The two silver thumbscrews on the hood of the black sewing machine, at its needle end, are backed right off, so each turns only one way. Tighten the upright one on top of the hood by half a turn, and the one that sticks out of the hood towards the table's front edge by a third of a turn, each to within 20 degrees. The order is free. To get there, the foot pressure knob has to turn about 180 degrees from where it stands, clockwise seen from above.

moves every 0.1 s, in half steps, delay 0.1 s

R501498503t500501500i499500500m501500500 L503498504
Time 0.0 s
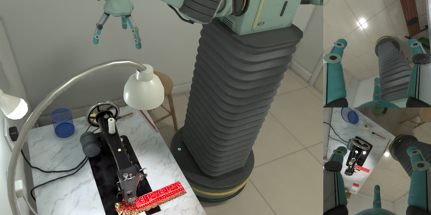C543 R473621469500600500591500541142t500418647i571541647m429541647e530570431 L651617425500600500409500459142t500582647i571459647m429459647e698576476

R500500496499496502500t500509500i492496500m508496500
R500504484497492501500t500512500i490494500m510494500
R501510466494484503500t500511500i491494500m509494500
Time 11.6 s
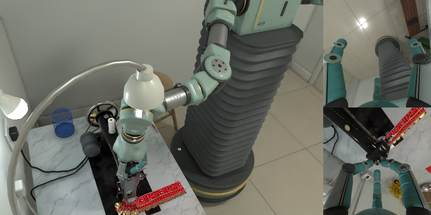C543 R487678374484599496567508426023t500480646i517510647m484510647e551623423 L651617425500600500409500459142t500582647i571459647m429459647e698576476

R514494508505462532500
R514496508506462533500
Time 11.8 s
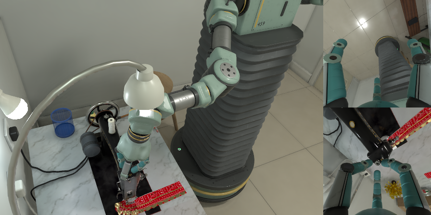C543 R487678374476597494573514434025t500479646i518510647m482510647e557626423 L651617425500600500409500459142t500582647i571459647m429459647e698576476

R514496508508464534500
R514498508510464535500
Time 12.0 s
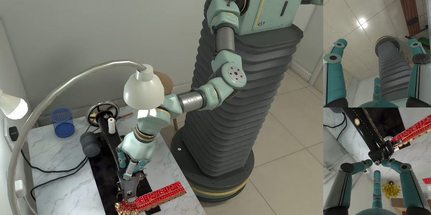C543 R488678375468594493578522442026t500479646i518510647m482511647e563629424 L651617426500600500409500459142t500582647i571459647m429459647e698576476

R516496509512464536500
R516496509514464536500
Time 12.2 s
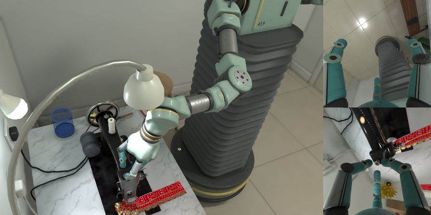C543 R489678375460591492581532450026t500479646i518510647m482511647e568633426 L651617425500600500409500459142t500582647i571459647m429459647e698576476

R518496508514466536500
R518496508514468536500
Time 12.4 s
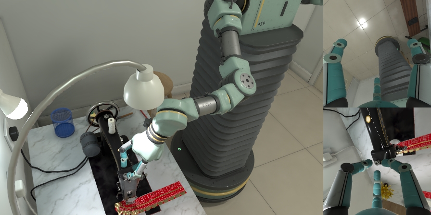C543 R490678375450586491582543462026t500479646i518510647m482511647e572637428 L651617425500600500409500459142t500582647i571459647m429459647e698576476

R517496510516468537500
R519496511516470537500
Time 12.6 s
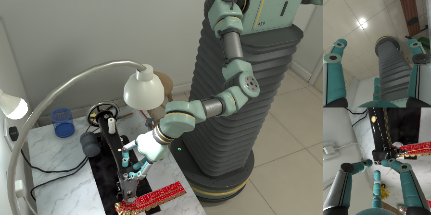C543 R491678376444582490581550469026t500479646i518510647m482511647e576641430 L651617426500600500409500459142t500582647i571459647m429459647e698576476

R521496512518470538500
R524498511518470538500
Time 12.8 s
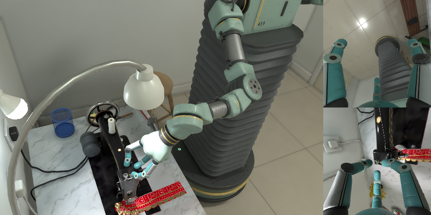C543 R492677376437577488577560478026t500479646i518510647m482511647e580645433 L651617425500600500409500459142t500582647i571459647m429459647e698576476

R523498513520472539500
R523498513521474540500
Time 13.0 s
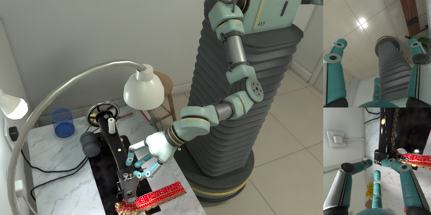C543 R494677377431571487572568488026t500479646i518510647m482511647e583650437 L651617425500600500409500459142t500582647i571459647m429459647e698576476

R524500514522476538500
R527500513522476538500
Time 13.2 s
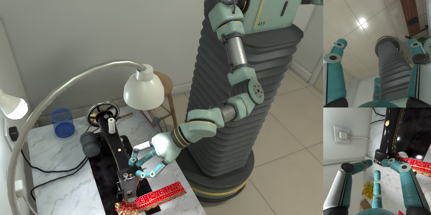C543 R495677378424564485565576497026t500479646i518510647m482511647e585654440 L651617426500600500409500459142t500582647i571459647m429459647e698576476

R526500515522476538500
R528502516523476541500
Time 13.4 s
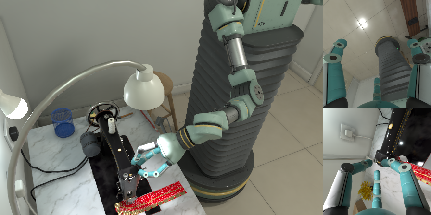C543 R497677378419557484557582506026t500479646i518510647m482511647e587658444 L651617426500600500409500459142t500582647i571459647m429459647e698576475

R530502517523478541500
R531506518523480541500
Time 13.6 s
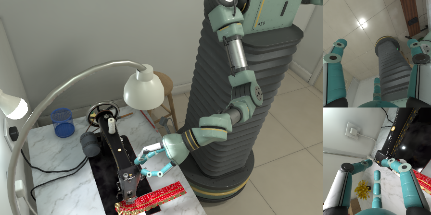C543 R500678380414547481544588517026t500479646i518510647m482511647e589662449 L651617426500600500409500459142t500582647i571459647m429459647e698576475

R533510519523480541500
R532514520525480542500
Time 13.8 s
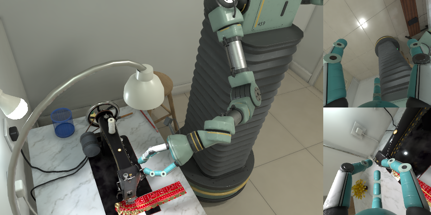C543 R502678380411540480536591523026t500479646i518510647m482511647e590666454 L651617426500600500409500459142t500582647i571459647m429459647e698576475

R531522522526482540500
R531528522528482541500
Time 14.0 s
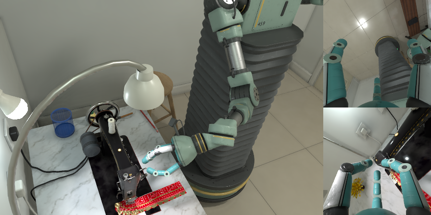C543 R504679382408531477524592531026t500479646i518510647m482511647e590671459 L651617426500600500409500459142t500582647i571459647m429459647e698576475

R528540523529482539500
R526552524529482537500
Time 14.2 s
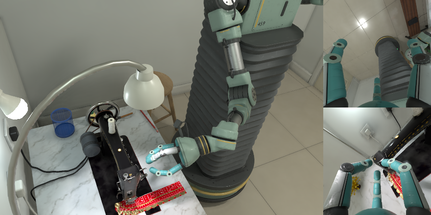C543 R506681383406523475512591539026t500479646i518510647m482511647e589674464 L651617426500600500409500459142t500582647i571459647m429459647e698576475

R518560521528484532500
R510564519526486526500
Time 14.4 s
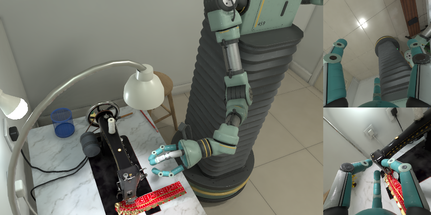C543 R508686385405516472501589546026t500479646i518510647m482511647e587678469 L651617426500600500409500459142t500582647i571459647m429459647e698576475

R503558515523490520500
R498552512520492514500
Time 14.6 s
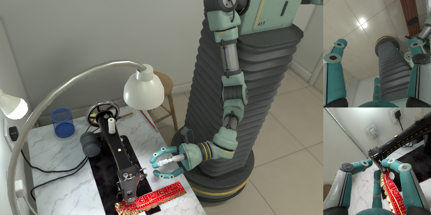C543 R509692386406510469491584554026t500479646i518510647m482511647e585680472 L651617426500600500409500459142t500582647i571459647m429459647e698576475

R497538510516494509500
R496526507
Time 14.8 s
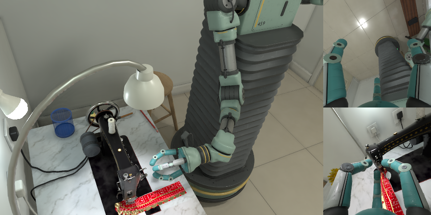C543 R509695387406509468488581557026t500479646i518510647m482511647e583682474 L651617426500600500409500459142t500582647i571459647m429459647e698576475

R498512503505498503500
hold
